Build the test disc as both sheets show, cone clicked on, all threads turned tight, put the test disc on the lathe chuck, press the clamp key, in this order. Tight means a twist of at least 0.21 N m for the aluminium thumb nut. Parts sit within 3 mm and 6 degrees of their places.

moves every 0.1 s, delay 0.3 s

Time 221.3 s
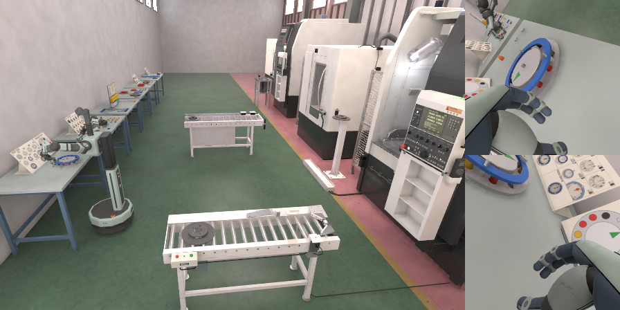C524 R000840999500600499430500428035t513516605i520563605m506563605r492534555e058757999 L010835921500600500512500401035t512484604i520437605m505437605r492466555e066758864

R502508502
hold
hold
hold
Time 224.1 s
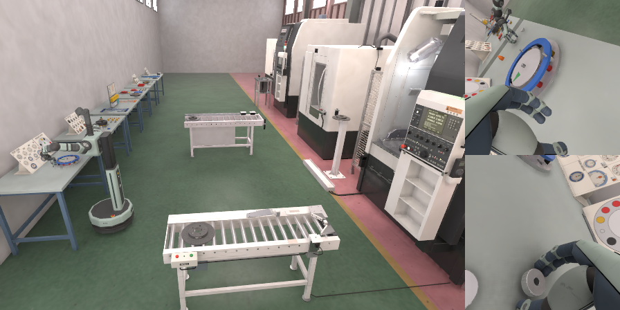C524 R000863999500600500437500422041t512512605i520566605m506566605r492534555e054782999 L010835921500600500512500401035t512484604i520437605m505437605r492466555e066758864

Rt500504499i500499500m500499500
Rt501511497i499496499m500498499r500500498
Rt502520493i498492497m499494496
Rt503522493i498489497m499491496r500500497
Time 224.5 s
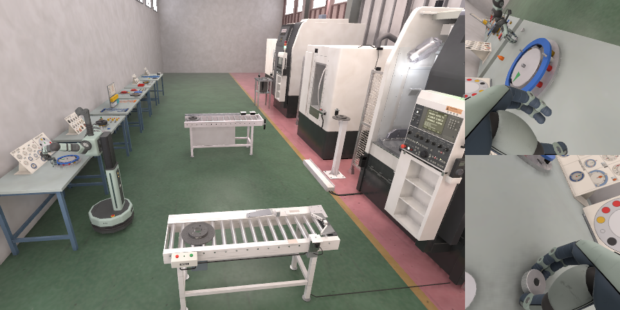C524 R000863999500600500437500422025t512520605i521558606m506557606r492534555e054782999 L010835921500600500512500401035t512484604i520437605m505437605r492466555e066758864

Rt502521493i498486496m499489496
Rr500500498
R502495499r500500498
R502492499m500491497r500500498
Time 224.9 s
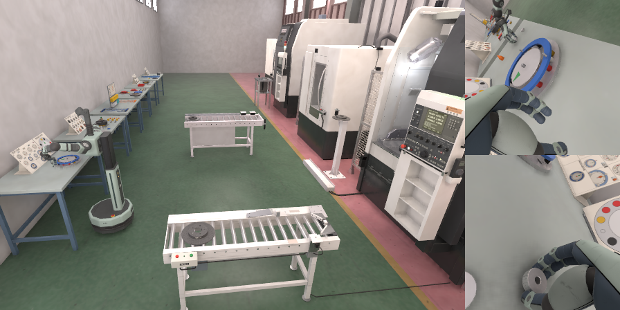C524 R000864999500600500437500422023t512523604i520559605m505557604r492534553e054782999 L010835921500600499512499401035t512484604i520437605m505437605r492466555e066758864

R501486498
R501479498501498500500t502521493r500500498
R502472498501491500500
R502468495500482500500
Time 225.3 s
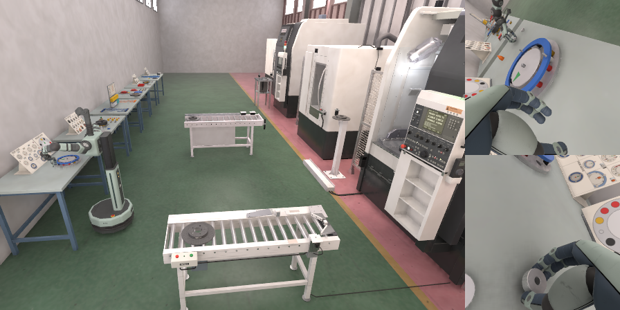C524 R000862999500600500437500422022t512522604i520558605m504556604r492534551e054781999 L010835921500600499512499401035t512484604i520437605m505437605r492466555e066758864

R502467483500474500500r500501498
R504471470500468500500
R505482460500465500500
R505493454500465500500
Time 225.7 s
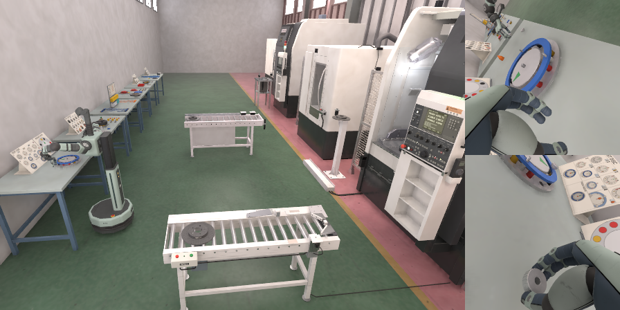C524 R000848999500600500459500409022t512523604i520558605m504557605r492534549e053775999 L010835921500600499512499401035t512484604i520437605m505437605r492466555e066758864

R505498451500465500500r499501499
R506499451500465500500
R506499452500466499500
R505499452500466499500
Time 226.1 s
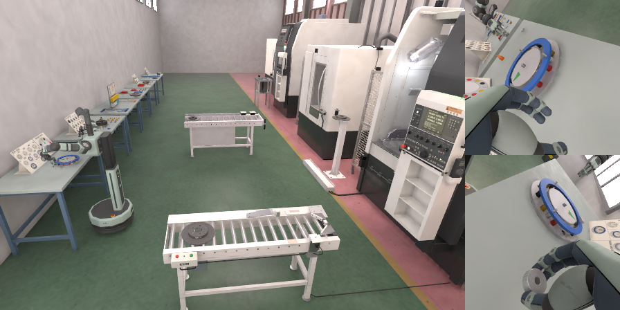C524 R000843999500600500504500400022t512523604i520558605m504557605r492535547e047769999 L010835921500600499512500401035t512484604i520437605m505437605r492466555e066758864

R505499452500465500500e471484458
R505500452500465500500e472485452
R505499452500466500500
R505499453500466500500
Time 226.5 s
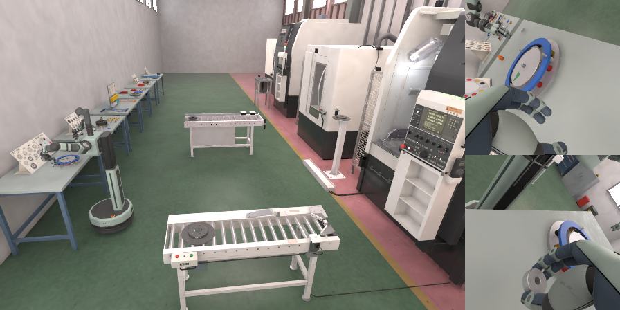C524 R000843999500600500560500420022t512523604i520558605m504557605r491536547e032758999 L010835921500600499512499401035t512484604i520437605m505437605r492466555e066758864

R505499453500465500500
R505499453500465499500
R505500457500466499500
R505500462500467500500
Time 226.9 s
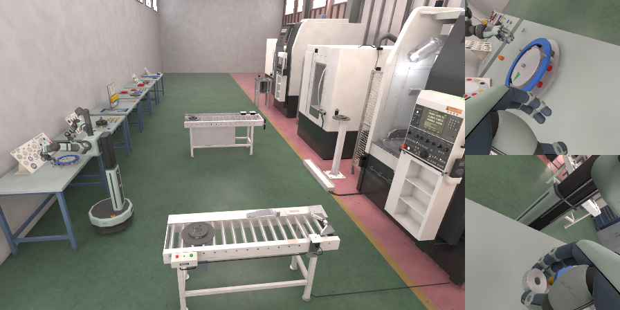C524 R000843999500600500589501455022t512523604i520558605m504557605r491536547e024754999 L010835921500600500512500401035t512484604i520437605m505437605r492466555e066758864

R504500468500471500500
R503501475500478500500
R503504484499488500500
R502506493
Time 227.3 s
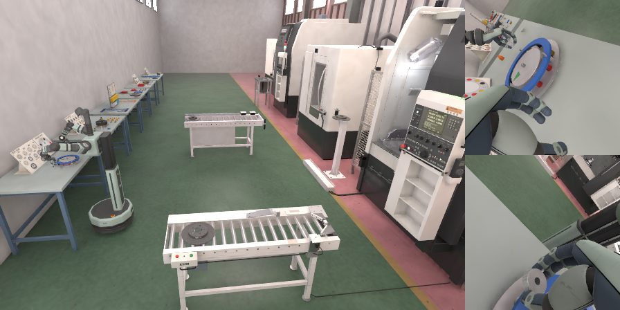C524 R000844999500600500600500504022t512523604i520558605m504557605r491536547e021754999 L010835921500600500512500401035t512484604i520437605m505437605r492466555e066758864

R501504498
hold
hold
hold
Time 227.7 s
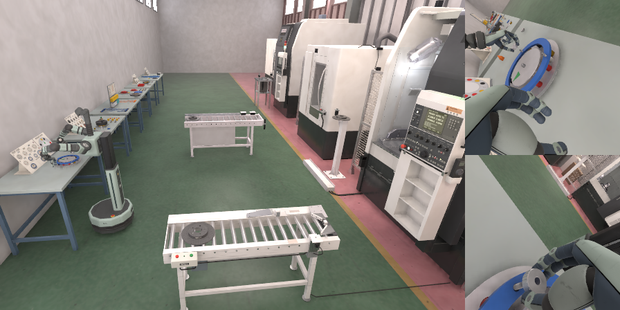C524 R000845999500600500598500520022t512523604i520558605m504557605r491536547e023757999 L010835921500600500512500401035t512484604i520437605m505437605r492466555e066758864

hold
hold
R501500503
hold
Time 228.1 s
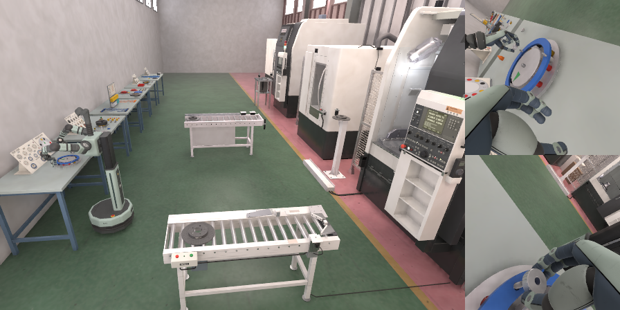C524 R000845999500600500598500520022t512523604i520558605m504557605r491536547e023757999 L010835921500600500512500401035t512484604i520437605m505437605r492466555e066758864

R501500502
R502500502
hold
hold
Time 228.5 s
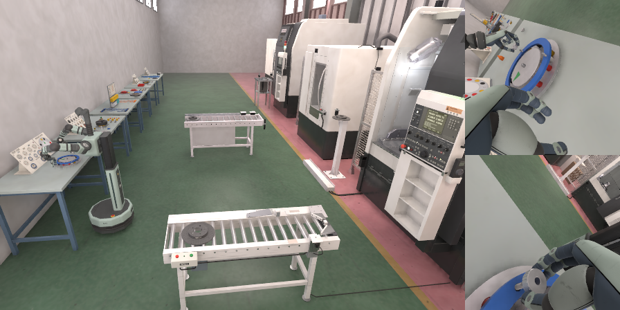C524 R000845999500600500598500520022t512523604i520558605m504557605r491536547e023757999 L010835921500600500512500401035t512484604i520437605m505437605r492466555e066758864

R502504500
R503508499
R503510499
R502511500
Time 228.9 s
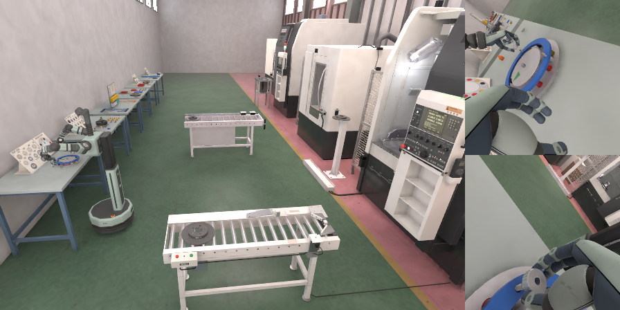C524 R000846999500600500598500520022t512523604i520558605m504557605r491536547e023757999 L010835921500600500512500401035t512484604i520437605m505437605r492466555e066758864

R502509501
R501507501
R501504501
hold
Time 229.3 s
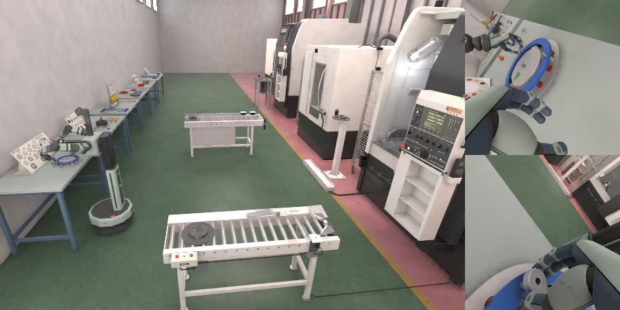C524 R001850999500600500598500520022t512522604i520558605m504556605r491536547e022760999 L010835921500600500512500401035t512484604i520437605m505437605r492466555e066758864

Rt501521493i498486496m501492498r500501500
hold
hold
R501501501t501514496i498489497m500495498
R501502501
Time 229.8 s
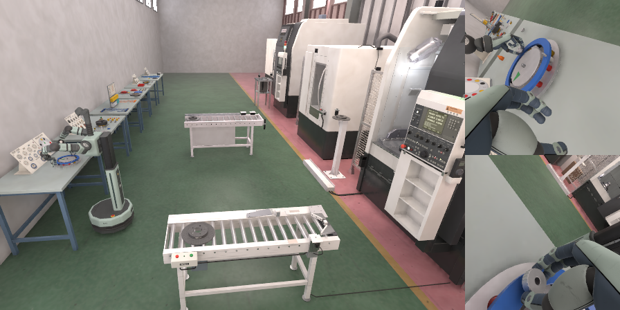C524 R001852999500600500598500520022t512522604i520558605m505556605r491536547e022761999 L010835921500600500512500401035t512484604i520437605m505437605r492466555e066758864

Rt501516495
R501502500t501519494i499488496m500494498
Rt502521493i499487496m500493498
Rt502522493
R501502501500501500500
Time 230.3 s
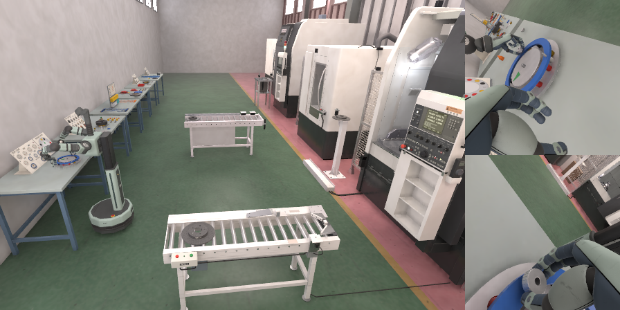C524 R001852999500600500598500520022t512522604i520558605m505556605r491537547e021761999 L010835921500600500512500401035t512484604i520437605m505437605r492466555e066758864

R501502501500511500500i497487496
R501502500500524500500
R501502501500538501500
R501502501500550501500
R502501500499556500500e504487560
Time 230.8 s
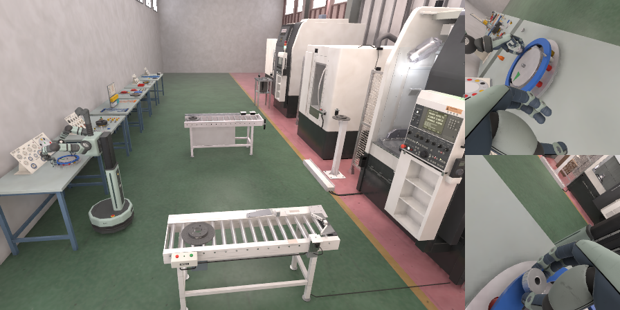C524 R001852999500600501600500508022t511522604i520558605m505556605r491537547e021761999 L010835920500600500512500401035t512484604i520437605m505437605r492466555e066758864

R502501499499558500500
R502501499500558500500
R502501498500558500500t505522493
R502501498499558500500
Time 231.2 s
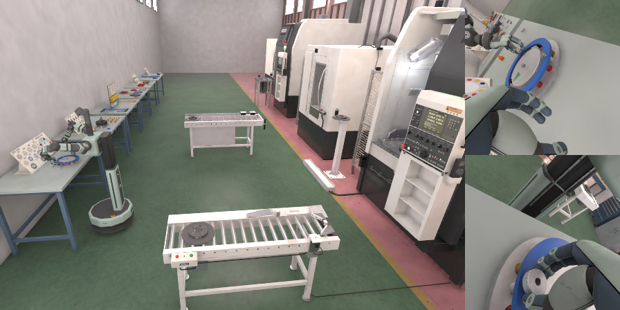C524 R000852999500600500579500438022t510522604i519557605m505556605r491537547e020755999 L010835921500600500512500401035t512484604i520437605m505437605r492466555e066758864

R502501498499558500500
R502501497500558500500
R503502497500558500500
R503502497500558500500t507524492i499490497
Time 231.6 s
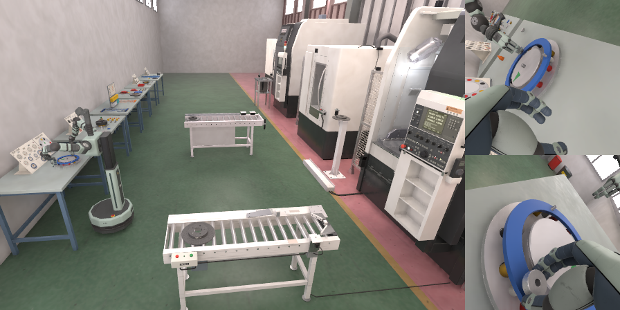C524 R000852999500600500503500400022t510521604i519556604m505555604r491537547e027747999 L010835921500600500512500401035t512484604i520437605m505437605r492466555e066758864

R502501497500557499500
R502501497500549500500
R502502497500541500500e499494475
R502502497499537500500t510524493
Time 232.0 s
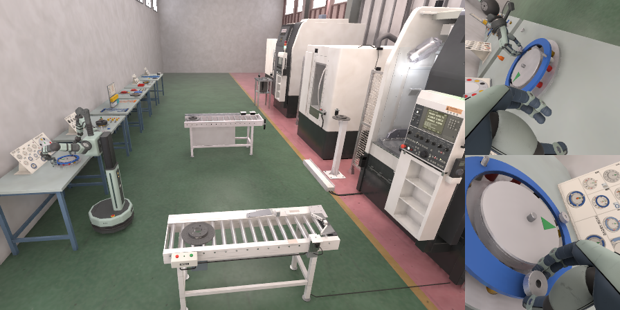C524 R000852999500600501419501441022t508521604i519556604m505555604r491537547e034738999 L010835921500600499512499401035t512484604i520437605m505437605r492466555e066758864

R502501497499535500500
R502502497500533500500
R502502496501533500500e502506435
R502502496500534500500e503507454
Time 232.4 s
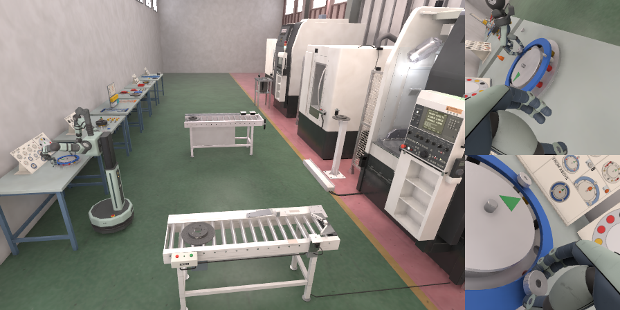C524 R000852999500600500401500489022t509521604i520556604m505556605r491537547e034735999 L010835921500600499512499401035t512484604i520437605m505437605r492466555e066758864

R501502497499538501500e501508473
R500501497500542501500i498487497m500491497e498508485
R500501497500546500500e493510494
R499501497500552501500
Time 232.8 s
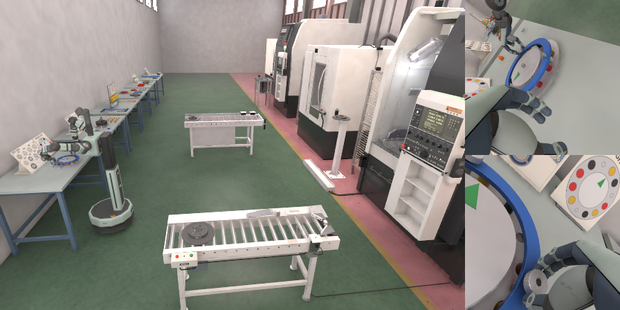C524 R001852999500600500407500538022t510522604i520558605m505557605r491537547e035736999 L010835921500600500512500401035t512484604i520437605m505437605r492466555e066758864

R499501497500557501500
R499501497500559501500
R499501498499558500500
R499501498499558500500t508521492i498485495
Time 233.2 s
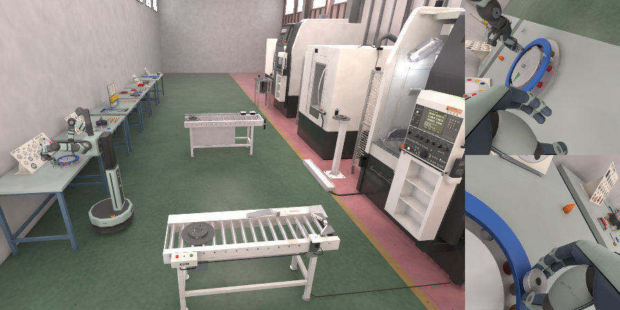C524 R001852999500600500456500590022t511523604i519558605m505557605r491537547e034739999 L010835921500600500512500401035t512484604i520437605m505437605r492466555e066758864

R500501499500553500500
R500501499500543500500
R500500500500529500500t504520493
R500500500500513500500
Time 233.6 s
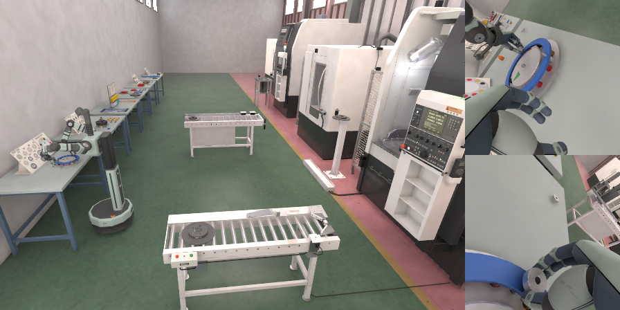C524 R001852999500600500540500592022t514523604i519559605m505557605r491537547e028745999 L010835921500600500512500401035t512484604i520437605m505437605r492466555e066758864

Rt501520493
hold
Rt500520493
Rt500510497i500492498m500496498
